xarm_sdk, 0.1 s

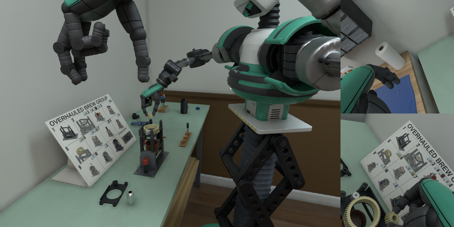R 418 -154 234, 4 3 -100, 99 13 4, 7, tips 16 32 124, 16 61 125, 7 45 63, -10 43 56, -22 41 51. L 458 416 504, 0 -1 -100, -98 18 0, 80, tips 15 1 124, 24 -94 126, 7 -95 126, -10 -40 66, -22 -39 59. Base. Camera 397 722 551, -8 -94 -35, -100 9 -2
right.set_servo_cartesian([417.5, -153.9, 234.1, 177.6, -1.4, 97.3])
right.set_gripper_position(58)
right.move_thumb(15.7, 31.8, 124.5)
right.move_index(15.7, 61.4, 125.5)
right.move_middle(6.9, 45.3, 62.5)
right.move_ring(-10.4, 42.9, 55.8)
right.move_little(-22.0, 41.5, 51.0)
left.set_servo_cartesian([458.4, 415.9, 504.1, 179.9, -0.3, -100.2])
left.set_gripper_position(713)
left.move_thumb(14.9, 1.0, 124.4)
left.move_index(24.2, -94.5, 125.6)
left.move_middle(6.6, -94.6, 125.8)
left.move_ring(-9.8, -40.5, 65.7)
left.move_little(-21.6, -39.4, 59.1)
base.move(0.0, 0.0, 0.0)

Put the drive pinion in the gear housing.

right.set_servo_cartesian([407.8, -156.3, 213.8, 178.1, -1.3, 92.8])
right.set_gripper_position(0)
right.move_thumb(16.7, 41.2, 122.3)
right.move_index(17.1, 52.5, 123.3)
right.move_middle(6.9, 45.4, 62.6)
right.move_ring(-10.6, 43.2, 55.5)
right.move_little(-21.5, 41.5, 51.0)
left.set_servo_cartesian([458.6, 415.8, 504.1, 179.9, -0.3, -100.2])
left.set_gripper_position(714)
left.move_thumb(15.0, 1.2, 124.3)
left.move_index(24.1, -94.6, 125.6)
left.move_middle(6.6, -94.8, 125.8)
left.move_ring(-9.9, -40.8, 65.6)
left.move_little(-21.5, -39.4, 59.1)
base.move(0.0, 0.1, 0.0)
